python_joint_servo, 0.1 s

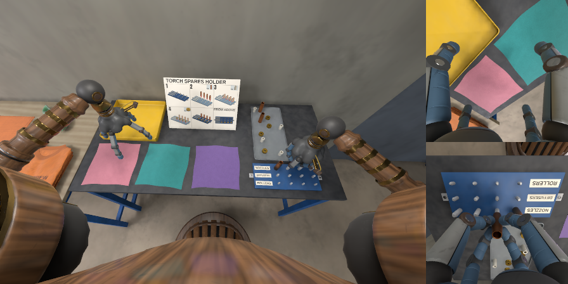R joints 92 62 -107 130 58 -95 -5, 447 -391 109, 0 0 -100, 71 71 0, 18, tips 0 -19 178, 19 0 178, 0 18 178, -18 0 178. L joints 84 67 -95 119 67 -97 125, 528 441 168, 0 0 -100, 0 -100 0, 195, tips 0 110 179, 110 0 179, 0 -110 179, -110 0 179. Torso joints 469. Base. Camera 102 3 848, 51 2 -86, 3 -100 0
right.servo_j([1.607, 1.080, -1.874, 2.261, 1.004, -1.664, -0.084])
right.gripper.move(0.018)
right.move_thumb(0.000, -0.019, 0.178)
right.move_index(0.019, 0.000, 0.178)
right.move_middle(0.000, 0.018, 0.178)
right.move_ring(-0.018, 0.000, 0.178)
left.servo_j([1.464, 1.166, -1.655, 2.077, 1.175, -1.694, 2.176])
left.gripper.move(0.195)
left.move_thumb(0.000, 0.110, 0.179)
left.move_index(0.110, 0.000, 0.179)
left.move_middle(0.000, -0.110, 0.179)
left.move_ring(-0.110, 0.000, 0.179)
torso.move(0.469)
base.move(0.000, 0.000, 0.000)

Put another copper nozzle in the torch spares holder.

right.servo_j([1.611, 1.077, -1.886, 2.256, 0.994, -1.656, -0.088])
right.gripper.move(0.003)
right.move_thumb(0.000, -0.005, 0.170)
right.move_index(-0.003, -0.002, 0.165)
right.move_middle(0.000, -0.002, 0.166)
right.move_ring(0.004, 0.000, 0.166)
